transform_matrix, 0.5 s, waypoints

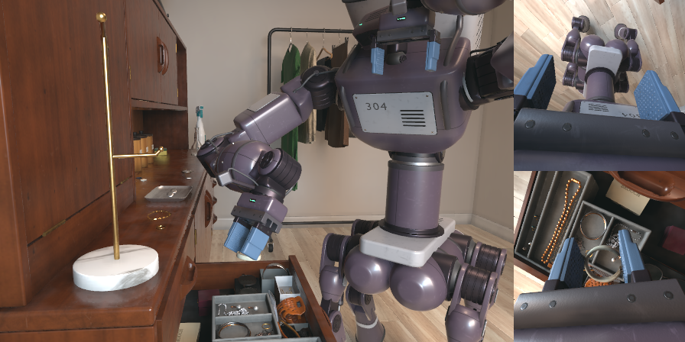R 737 -96 197, 60 -5 -80, -17 -98 -7, 43. L 451 83 543, 0 0 -100, 0 -100 0, 94. Camera 1212 340 449, -75 -64 -16, -65 76 1
right matrix: 0.780 -0.171 0.602 0.737 -0.180 -0.983 -0.046 -0.096 0.599 -0.073 -0.797 0.197; gripper: 0.043
left matrix: 1.000 0.000 0.000 0.451 0.000 -1.000 0.000 0.083 0.000 0.000 -1.000 0.543; gripper: 0.094

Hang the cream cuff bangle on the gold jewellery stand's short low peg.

right matrix: 0.322 -0.472 0.820 0.772 -0.458 -0.836 -0.301 -0.090 0.828 -0.279 -0.486 0.292; gripper: 0.040
left matrix: 1.000 0.000 0.000 0.452 0.000 -1.000 0.000 0.083 0.000 0.000 -1.000 0.543
